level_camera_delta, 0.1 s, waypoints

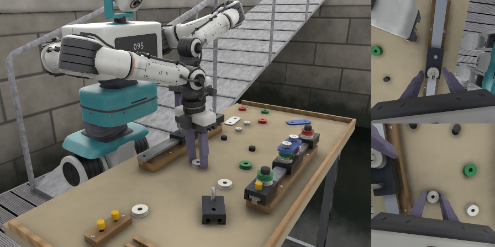R 32 448 890, 7 100 5, 64 0 -77, 41. L 10 388 1044, 0 100 0, -94 0 35, 64. Base. Camera 463, 0 34 94, 100 1 0

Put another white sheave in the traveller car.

R500500499500500500460 L500499500500500500500 B500500500
